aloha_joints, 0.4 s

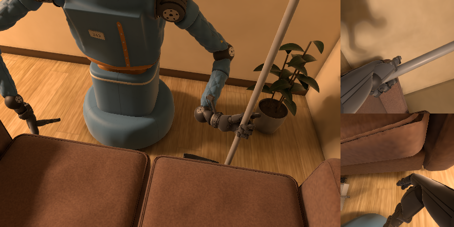R joints 51 58 -84 86 104 -21 31, 425 -250 294, -40 73 -55, 75 -9 -66, 96, tips 17 -13 122, 29 106 123, 6 107 125, -18 107 121. L joints 3 47 -10 102 111 80 44, 524 584 609, 87 30 38, 28 -95 11, 0, tips 67 -95 79, 24 -40 78, 6 -37 67, -13 -37 58. Torso joints 38. Camera 1129 352 1296, -68 -5 -73, -14 99 6
[0.053, 0.825, -0.166, 1.779, 1.936, 1.388, 0.761, 0.00, 0.067, -0.095, 0.079, 0.024, -0.040, 0.078, 0.006, -0.037, 0.067, -0.013, -0.037, 0.058, 0.895, 1.005, -1.473, 1.496, 1.817, -0.358, 0.547, 1.00, 0.017, -0.013, 0.122, 0.029, 0.106, 0.123, 0.006, 0.107, 0.125, -0.018, 0.107, 0.121, 0.038]

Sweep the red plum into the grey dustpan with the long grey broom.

[-0.029, 0.801, -0.153, 1.826, 1.863, 1.457, 0.831, 0.00, 0.067, -0.095, 0.080, 0.024, -0.040, 0.074, 0.006, -0.040, 0.067, -0.013, -0.039, 0.055, 0.895, 1.006, -1.474, 1.497, 1.816, -0.357, 0.548, 1.00, 0.017, -0.013, 0.122, 0.029, 0.106, 0.124, 0.006, 0.107, 0.125, -0.018, 0.107, 0.121, 0.038]
